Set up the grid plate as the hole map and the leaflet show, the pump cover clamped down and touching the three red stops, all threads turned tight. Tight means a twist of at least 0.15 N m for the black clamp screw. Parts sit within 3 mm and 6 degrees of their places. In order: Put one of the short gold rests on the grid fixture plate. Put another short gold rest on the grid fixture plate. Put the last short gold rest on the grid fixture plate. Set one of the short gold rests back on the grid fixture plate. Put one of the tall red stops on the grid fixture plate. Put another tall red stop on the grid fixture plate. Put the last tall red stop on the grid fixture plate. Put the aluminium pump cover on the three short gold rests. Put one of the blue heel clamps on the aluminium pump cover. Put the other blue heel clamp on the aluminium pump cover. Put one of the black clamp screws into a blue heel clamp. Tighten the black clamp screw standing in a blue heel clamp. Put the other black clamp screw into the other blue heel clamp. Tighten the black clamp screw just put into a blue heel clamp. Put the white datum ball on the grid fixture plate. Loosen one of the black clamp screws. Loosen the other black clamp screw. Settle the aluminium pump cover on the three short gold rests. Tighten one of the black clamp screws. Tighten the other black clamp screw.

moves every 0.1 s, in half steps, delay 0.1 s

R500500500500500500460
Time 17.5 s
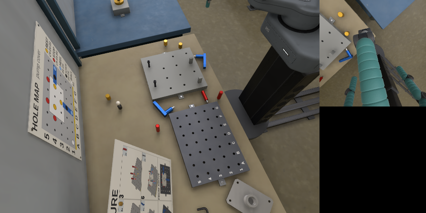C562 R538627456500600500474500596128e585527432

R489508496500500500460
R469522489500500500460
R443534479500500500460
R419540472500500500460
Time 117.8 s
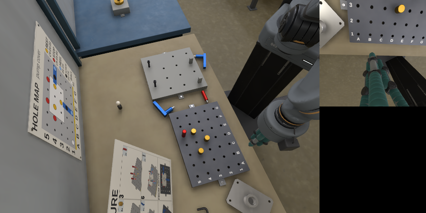C562 R574656299500600501411499546014e587538336

B506497517
hold
hold
hold
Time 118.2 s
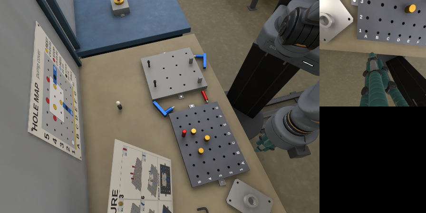C562 R577656296500600501409500542014e588538332

hold
hold
R475502494500508500500
R447502491500518500500
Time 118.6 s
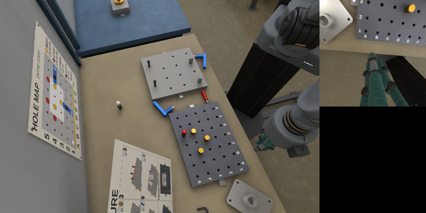C562 R576656296500600501410500543014e588538332

R418502486499530498500
R398500481498538501500
R388498481498544501500
R390500480498546501500
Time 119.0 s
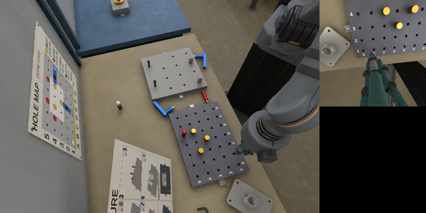C562 R558657293501600501422500563014e579542330

R390508480498544501500
R398520481500540503500
R428534486498528501500
R463540491497516502500
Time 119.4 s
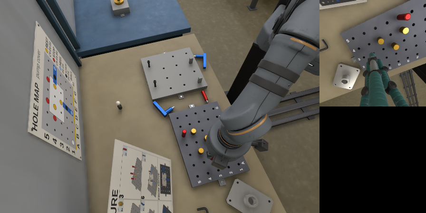C562 R535659289501600501446500584014e565551327

R486526496
R499508498500502503500
hold
hold
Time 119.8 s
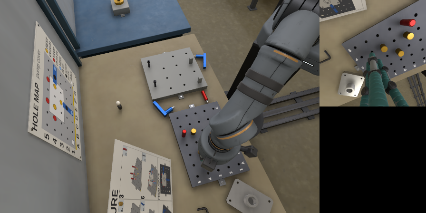C562 R532664288500600500450500587014e561555326

R500504500
R502508499
R502508499
R500508500
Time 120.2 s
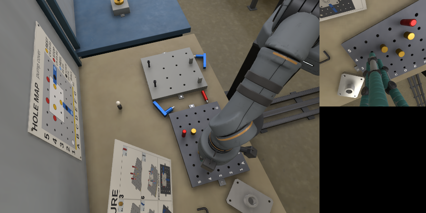C562 R533665288500600500450500587014e561556325

R500508500
R500510500
R500512500
R500514500
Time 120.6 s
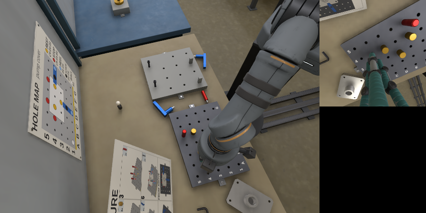C562 R532667288500600500450500587014e560557325

R500514500
R500510500
R500506500
hold
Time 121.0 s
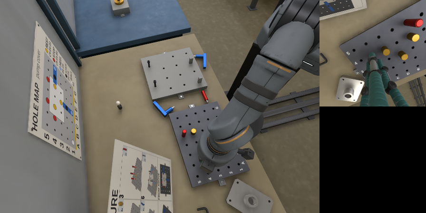C562 R532670288500600500450500587014e560558324

hold
R500500500501500502514
hold
hold
hold
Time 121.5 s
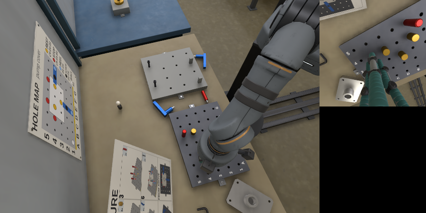C562 R532670288500600501450499587018e560558324

hold
hold
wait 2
R500484500
R500468500
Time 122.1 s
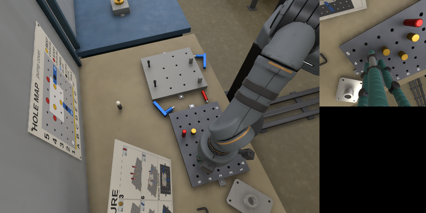C562 R532670288500600501450499587028e560558324

R500458500
R500458500
R500458500
R500464500
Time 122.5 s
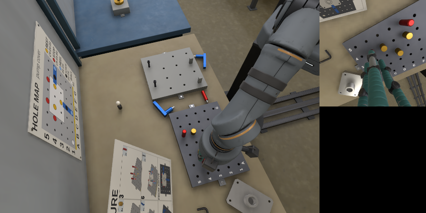C562 R532662288499600501450499587028e562554326

R500478500
hold
hold
hold
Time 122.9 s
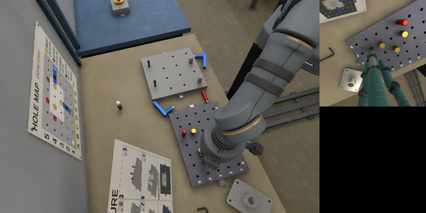C562 R532656288499600501450499587028e563552327

hold
hold
R501500502
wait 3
R498500501 B496502500
B486509500
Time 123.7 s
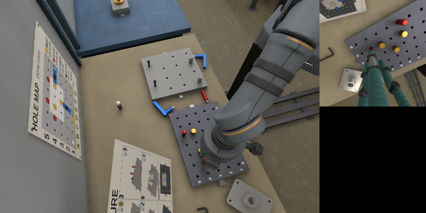C562 R533657288500600501450499587028e563552327

B474519500
R508496501500500500500 B464526500
B460528500
B464525500
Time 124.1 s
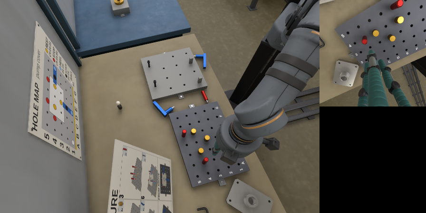C562 R547657292500600501450499587028e574552331

B474518500
B488508500
hold
hold
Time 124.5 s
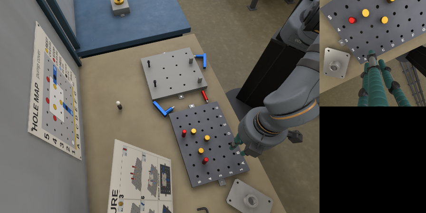C562 R558656295500600501450499587028e588552335

hold
hold
hold
hold
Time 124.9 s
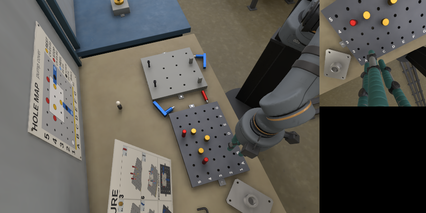C562 R557657295500600501450499587028e587552334

hold
R495504519500520500513
R489506544500544500500
R482504568500568500500
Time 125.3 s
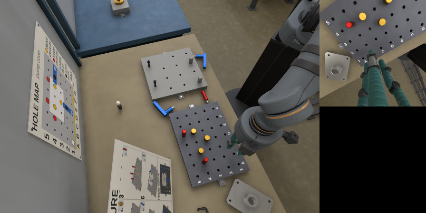C562 R556657297500600501459499591032e587552335

R478502581500588500500
R478502586500598500500
R480502585500600500500
R480500582500600500500
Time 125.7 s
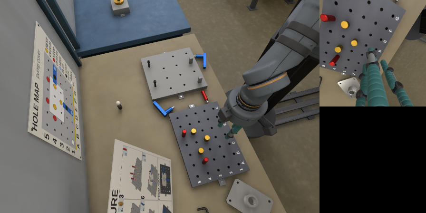C562 R552658315501600500523500597041e585547344

R481500579500600500500
R481500579500600500500
R481502579502600499500
R481502579502600499500
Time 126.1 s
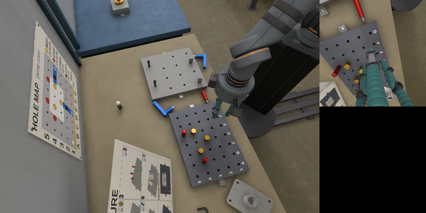C562 R548658332500600499584500555041e583543353

R479506580502600499500
R479512580502600499500
R479518580503600500500
R481532579503596500500
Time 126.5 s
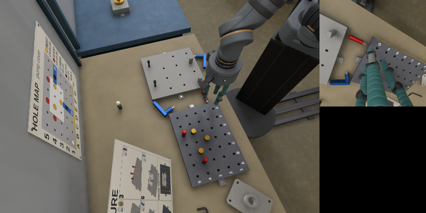C562 R543660349501600498598499482041e581542362

R483546569500590500500
R489550544500566500500
R493544521501538502500
R498524504
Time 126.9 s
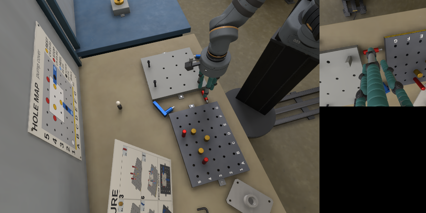C562 R540669362500600498573498432041e574546369

R502508499501504502500
hold
hold
hold
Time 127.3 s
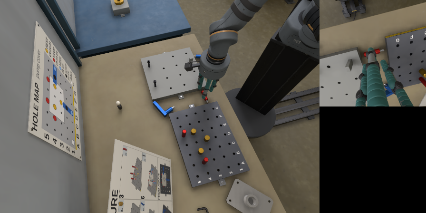C562 R540671362499600499570500429041e572548368

hold
R499498498
hold
R499500498
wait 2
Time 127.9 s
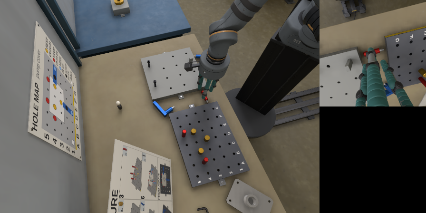C562 R540671361499600499570500429041e573548368

hold
R500516500502498499500
R502532499503496498500
R502538499503496498500
R500536500
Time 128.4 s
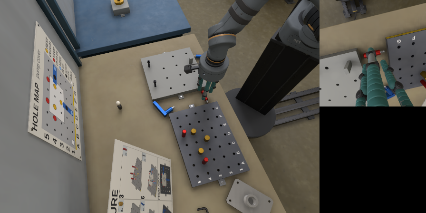C562 R540675361500600500571500430041e570551367

R500528500
R500518500
R500508500
hold
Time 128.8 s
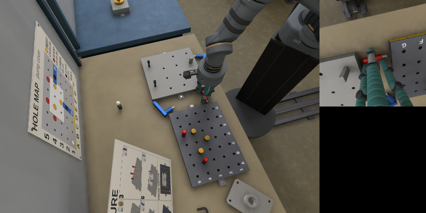C562 R540681361501600501572500430041e567555366

hold
R500500500500500500460
hold
hold
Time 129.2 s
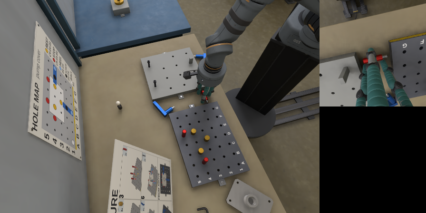C562 R540681361501600501572500430036e567555366

hold
hold
hold
hold
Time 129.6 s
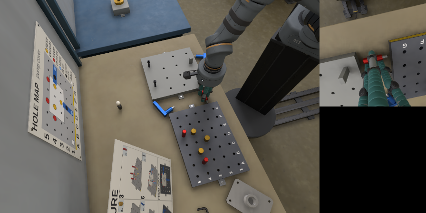C562 R540681361501600501572500430024e567555366

hold
hold
hold
R500482500500494500500
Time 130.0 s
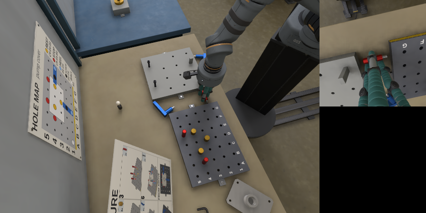C562 R540681361501600501572500430024e567555366

R500464497500486500500
R502452480500458500500
R506452462500428500500
R506460447500410500500
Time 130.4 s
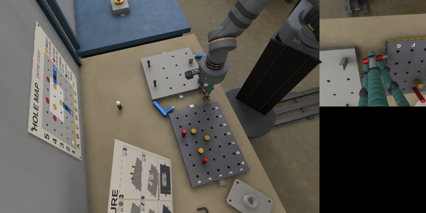C562 R540673358500600501586500448024e570551366

R507472438500406500500
R509482434500404500500
R509488434500404500500
R508494430500404500500
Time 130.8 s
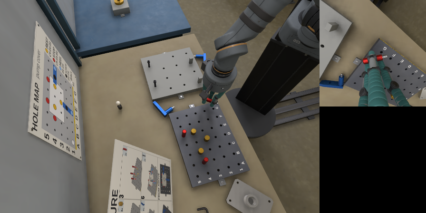C562 R542668345499600501599500517024e575547359

R510502431499410498500
R507514444499434498500
R503520462498460501500
R502514480498482501500
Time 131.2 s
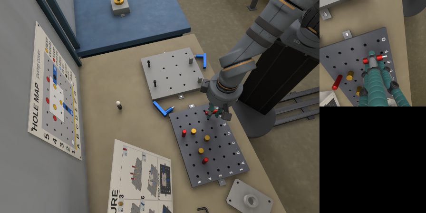C562 R544669332500600502574499567024e576549351

R502504493
R500500500
hold
hold
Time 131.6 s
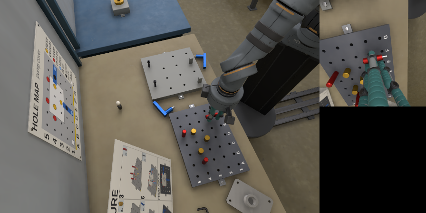C562 R544670331499600501570500571024e576550350

hold
hold
hold
R498500501
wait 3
R500516500
R500530500
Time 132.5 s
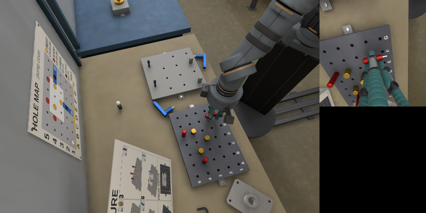C562 R544670331499600501571500571024e576550350

R500530500
R500520500
hold
hold
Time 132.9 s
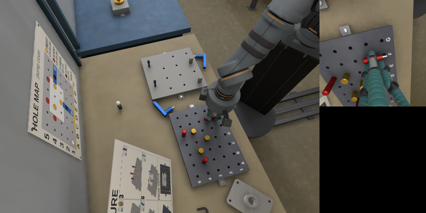C562 R544676331499600501571500571024e574554348

hold
hold
R500500500500500500512
hold
hold
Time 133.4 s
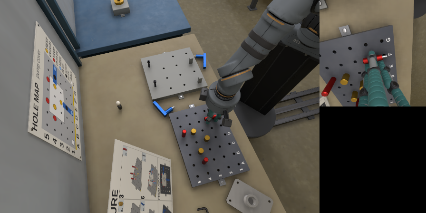C562 R544676331499600501571500571025e574554348

hold
hold
hold
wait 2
R500482500
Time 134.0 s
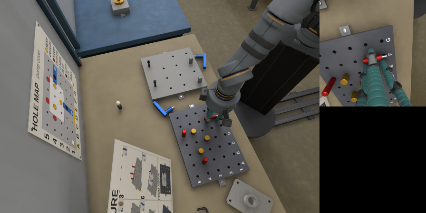C562 R544676331499600501571500571036e574554348

R500462500500504500500
R494456499500530500500
R487462500499558498500
R477476500499568498500
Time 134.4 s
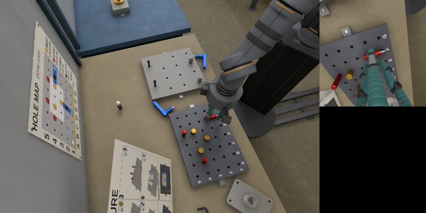C562 R543669331499600501580501559036e576550350

R472490499502562499500
R482498499502538499500
R494500499500514500500
hold
